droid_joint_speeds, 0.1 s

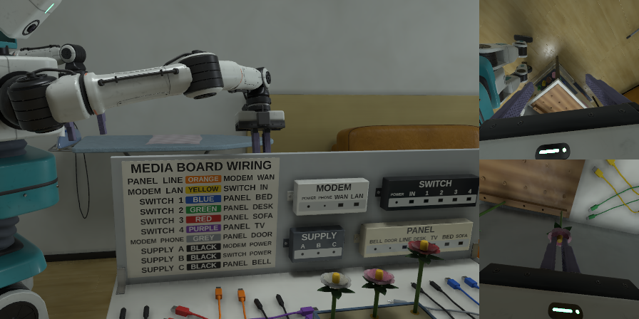R joints 103 35 -110 55 -85 102 -36, 550 -394 262, -20 -27 -94, 80 -59 0, 13. L joints 112 59 -95 121 109 -88 -10, 381 205 314, 5 -14 -99, 95 30 0, 128. Torso joints 401. Base. Camera -272 -1004 538, 74 63 -23, 65 -76 2

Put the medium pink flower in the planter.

[0.19, 0.04, 0.06, 0.03, -0.02, 0.08, -0.29, 1.00, 0.00, 0.01, 0.00, 0.01, 0.00, 0.00, 0.00, 0.00, -0.001, 0.000, 0.000, 0.00]
